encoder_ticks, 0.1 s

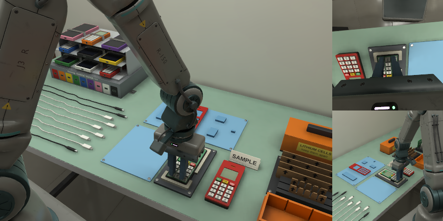R joints 25 21 1 130 -1 29 -31, 399 -155 39, -1 0 -100, -13 99 1, 17. Torso joints 481. Base. Camera -50 -434 588, 67 47 -57, 58 -82 0
2337,2292,2061,3526,2038,2381,1696,17,481,0,0,2048

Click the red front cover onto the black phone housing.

2325,2290,2065,3505,2042,2400,1709,57,481,0,0,2048
